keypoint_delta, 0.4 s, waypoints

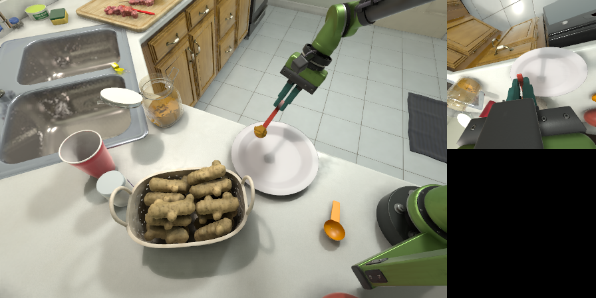R 159 419 421, -37 92 -14, 80 24 -56, 10. Camera 533, 0 84 54, 100 0 0

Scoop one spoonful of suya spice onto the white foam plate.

R526505457507501539494502557
